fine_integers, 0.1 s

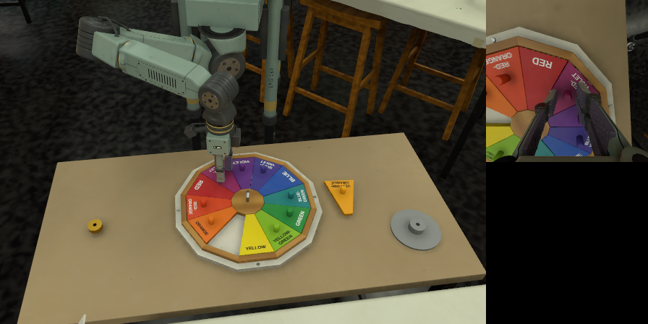R 565 53 43, 0 0 -100, -100 -1 0, 32. Base. Camera 1287 205 830, -69 -9 -72, -14 99 0
56451,5284,4286,22342,-22085,9,3247,0,0,0

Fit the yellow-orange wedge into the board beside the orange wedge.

56523,5495,5286,22344,-22083,4,3249,-15,5,0
